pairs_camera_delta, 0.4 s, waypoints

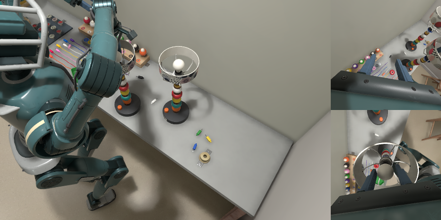R -184 -201 929, 0 52 85, -17 84 -51, 52. L -291 -433 1032, 71 35 61, 3 85 -53, 55. Base. Camera 1026, -1 -53 -85

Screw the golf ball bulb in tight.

R: position x=+0 y=+0 z=+1 rotation rx=-0.7 ry=-26.5 rz=-43.6 | L: position x=+0 y=+0 z=+0 | base forward=+0 left=+0 turn_left=+0.0
